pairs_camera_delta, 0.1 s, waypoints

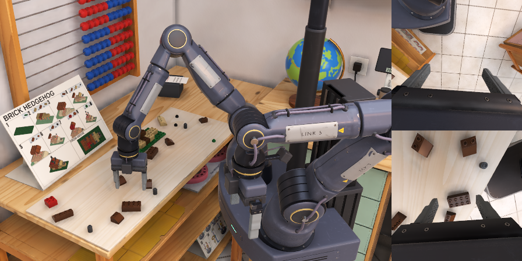R -218 184 1545, -2 86 50, 100 6 -6, 79. L 108 192 1039, -1 87 50, 26 48 -84, 110. Base. Camera 1021, 1 -87 -50

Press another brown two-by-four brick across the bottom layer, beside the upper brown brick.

R: position x=+1 y=+15 z=-13 rotation rx=-0.1 ry=-4.5 rz=-2.6 | L: position x=+1 y=+0 z=+1 | base forward=+0 left=+0 turn_left=+0.0
